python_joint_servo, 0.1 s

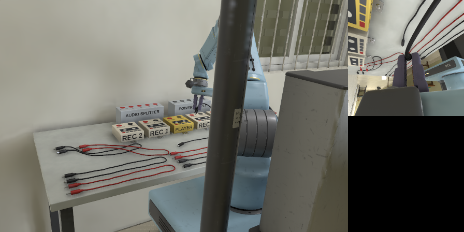R joints 31 48 13 82 -23 81 6, 570 -184 141, -22 26 -94, -75 -66 0, 10. Torso joints 520. Base. Camera -417 491 519, 82 -47 -33, -48 -87 5
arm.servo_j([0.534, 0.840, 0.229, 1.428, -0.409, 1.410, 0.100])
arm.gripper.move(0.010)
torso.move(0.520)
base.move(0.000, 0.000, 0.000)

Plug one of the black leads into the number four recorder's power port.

arm.servo_j([0.512, 0.810, 0.210, 1.373, -0.475, 1.310, 0.063])
arm.gripper.move(0.000)
